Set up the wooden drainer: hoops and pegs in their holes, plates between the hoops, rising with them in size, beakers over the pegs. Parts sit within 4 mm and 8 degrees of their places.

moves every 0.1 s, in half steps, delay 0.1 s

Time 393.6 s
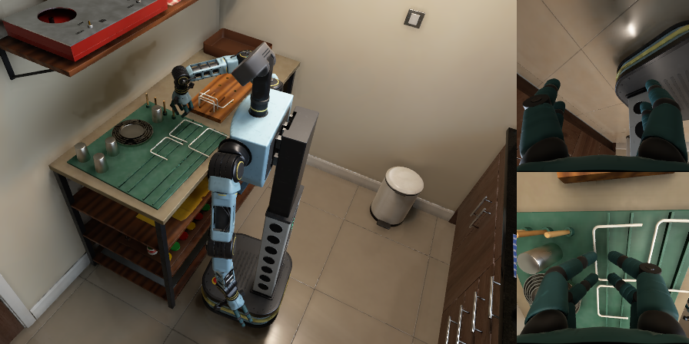C546 R438789629494599515588512455014t518485631i519515631m481515631r481485631e513727645 L519910435531595495456519587112t519566631i519434631m481434631r481566631e495782435

R593468606510498504500
R596482603504498498500
R602494601500498494500
R606502599496498491500
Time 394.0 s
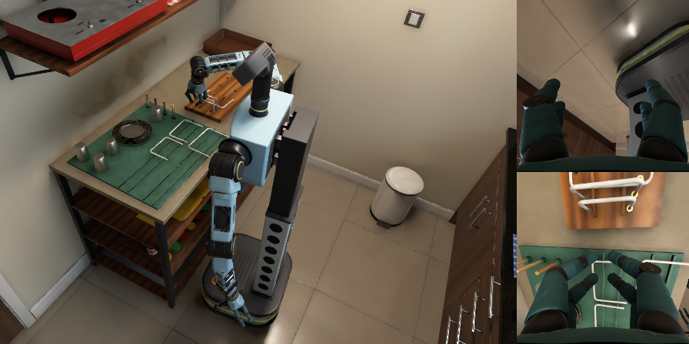C546 R455785649494598518589514456014t518485631i519515631m481515631r481485631e532724648 L519910435531595495456519587112t519566631i519434631m481434631r481566631e495782435

R608506599494500490500
R608508599493500488500
R607508597493500488500
R603510594495498487500
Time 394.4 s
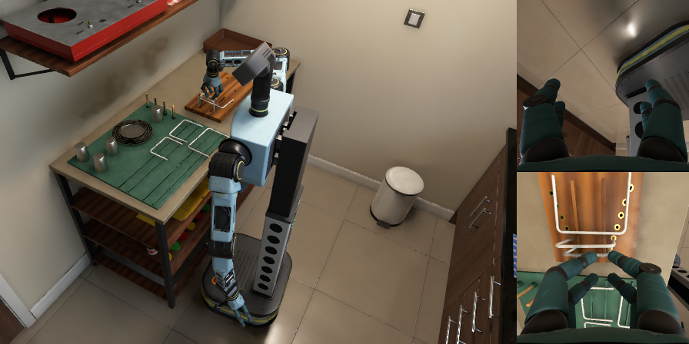C546 R471786663499599514590508456014t518485631i519515631m481515631r481485631e547723646 L519910435531595495456519587112t519566631i519434631m481434631r481566631e495782435

R597514590495498487500
R580526573495498489500
R555544549
R530560526498500496500
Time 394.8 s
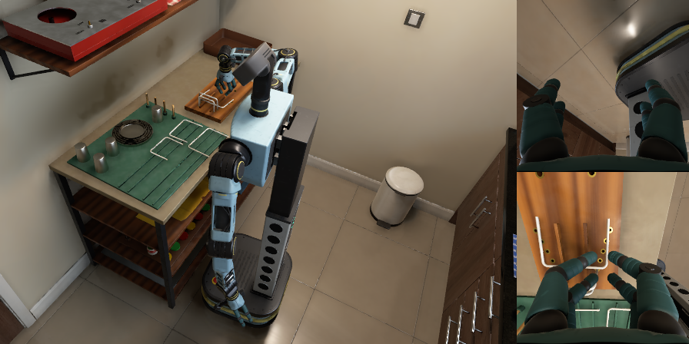C546 R486792676505599511590500457014t518485631i519515631m481515631r481485631e554722645 L519910435531595495456519587112t519566631i519434631m481434631r481566631e495782435

R513570510
R505564502
R501550497
R501530497
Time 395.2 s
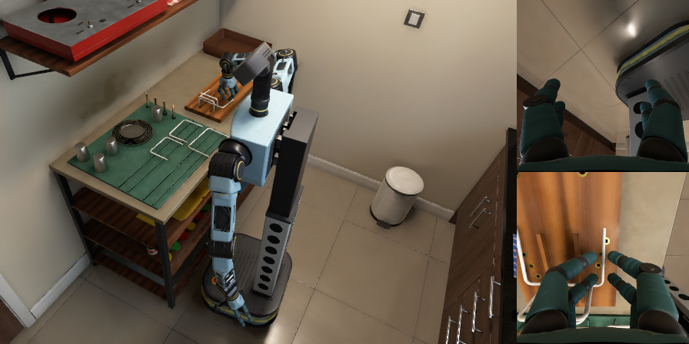C546 R487801677505599510590500457014t518485631i519515631m481515631r481485631e552723645 L519910435531595495456519587112t519566631i519434631m481434631r481566631e495782435

R501516497
hold
hold
hold
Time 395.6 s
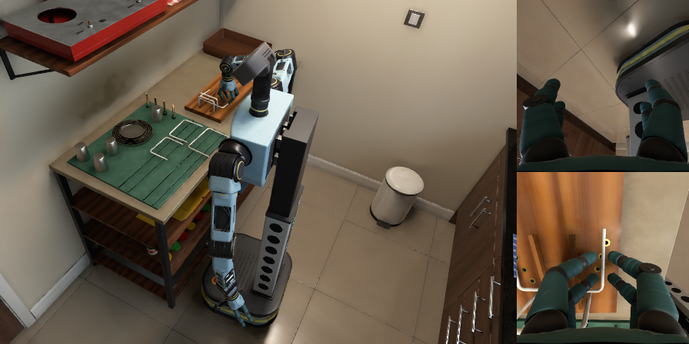C546 R487803677505599511590500457014t518485631i519515631m481515631r481485631e552723645 L519910435531595495456519587112t519566631i519434631m481434631r481566631e495782435

hold
hold
R498498496
hold
hold
hold
R499498498
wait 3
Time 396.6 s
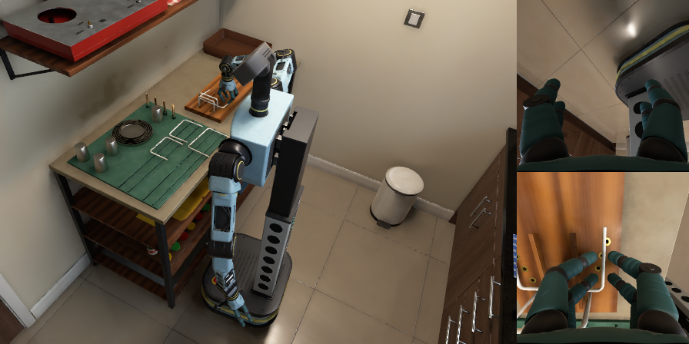C546 R487803677505599511590500457014t518485631i519515631m481515631r481485631e552724645 L519910435531595495456519587112t519566631i519434631m481434631r481566631e495782435

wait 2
R500506496
R499516492
R498522490
R498524490
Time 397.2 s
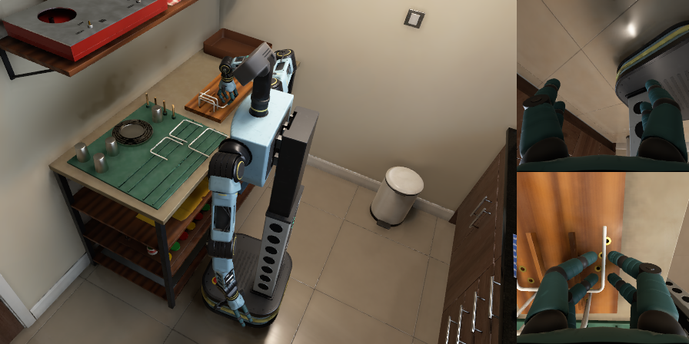C546 R486806676505599511590500457014t518485631i519515631m481515631r481485631e551724646 L519910435531595495456519587112t519566631i519434631m481434631r481566631e495782435

R500518494
R500512496
R501506497
R501504497
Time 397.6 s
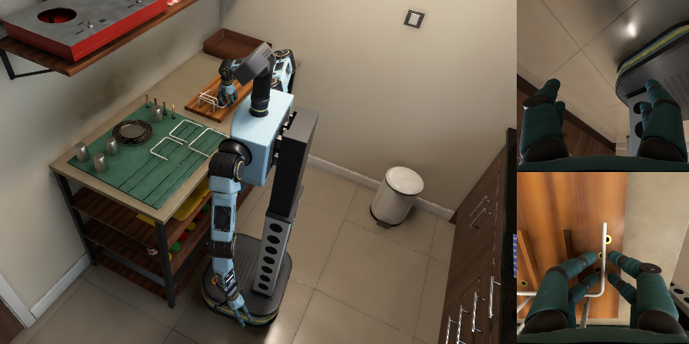C546 R486808675505599511590500457014t518485631i519515631m481515631r481485631e550724646 L519910435531595495456519587112t519566631i519434631m481434631r481566631e495782435

hold
hold
hold
Rt500504500i500495500m500495500r500505500
hold
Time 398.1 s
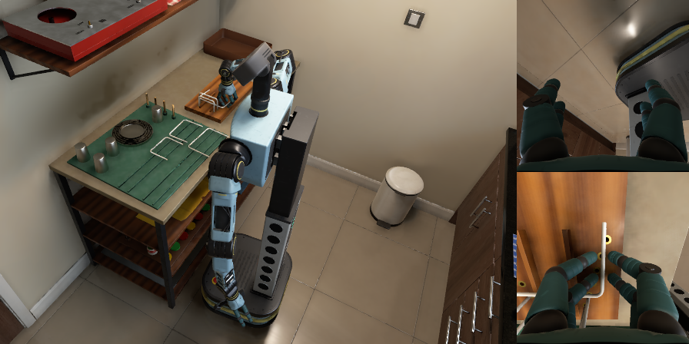C546 R486808675505599511590500457012t518486631i519514631m481514631r481486631e550724646 L519910435531595495456519587112t519566631i519434631m481434631r481566631e495782435

Rt500504500i500495500m500494500r500505500
Rt500504500i500495500m500494500r500505500
Rt500504501i500495500m500497500r500505500
Rt500504501i500495500m500500499r500500499
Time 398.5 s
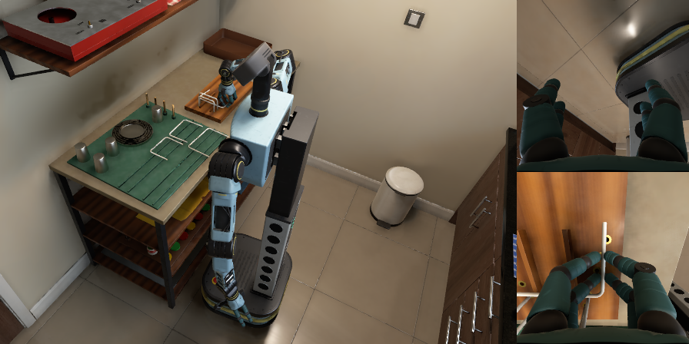C546 R486808675505599511590500457000t518491631i519507631m481509632r481490632e550724646 L519910435531595495456519587112t519566631i519434631m481434631r481566631e495782435

Rt500505500m500500499r500500499
Rt500503498i500495497m500492497r500508497
Rt500502498i500495497
hold
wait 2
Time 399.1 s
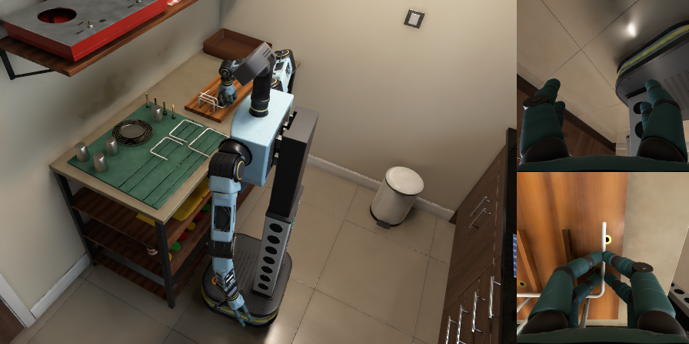C546 R486808675505599511590500457000t518493631i519506631m481509632r481491632e550724646 L519910435531595495456519587112t519566631i519434631m481434631r481566631e495782435

R503500503
R505500507
R507500512
R509500516
R511498521
